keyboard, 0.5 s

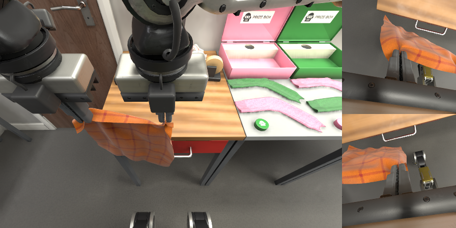R -11 229 176, 0 99 11, 100 0 1, 3. L -166 229 175, 0 99 11, 100 0 0, 2. Base. Head 0 52. Camera 1249, 0 79 62, 100 0 0

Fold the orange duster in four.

R> f4 w40 i1 z3 L> f4 w40 i1 z2
